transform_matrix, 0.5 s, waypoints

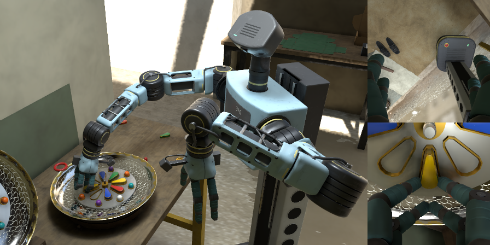R 645 -99 84, 34 2 -94, -8 100 -1, 18, tips 18 -16 131, 19 18 131, -19 7 127, -19 -6 127. L 353 325 333, 0 0 -100, 0 -100 0, 112, tips 19 66 131, 19 -66 131, -19 -66 131, -19 66 131. Base. Camera 567 944 919, -24 -83 -50, -96 27 1
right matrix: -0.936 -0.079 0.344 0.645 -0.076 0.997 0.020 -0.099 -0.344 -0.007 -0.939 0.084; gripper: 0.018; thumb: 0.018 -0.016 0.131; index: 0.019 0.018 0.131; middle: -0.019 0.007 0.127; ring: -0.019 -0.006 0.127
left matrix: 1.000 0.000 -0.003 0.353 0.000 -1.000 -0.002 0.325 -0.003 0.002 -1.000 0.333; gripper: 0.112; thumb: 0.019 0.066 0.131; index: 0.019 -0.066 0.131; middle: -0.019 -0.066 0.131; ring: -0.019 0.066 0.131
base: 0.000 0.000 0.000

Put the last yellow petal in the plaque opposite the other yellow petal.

right matrix: -0.936 -0.078 0.344 0.645 -0.076 0.997 0.020 -0.099 -0.344 -0.007 -0.939 0.083; gripper: 0.027; thumb: 0.018 -0.022 0.131; index: 0.019 0.024 0.132; middle: -0.019 0.012 0.128; ring: -0.019 -0.012 0.128
left matrix: 1.000 0.000 -0.002 0.353 0.000 -1.000 -0.001 0.325 -0.002 0.001 -1.000 0.333
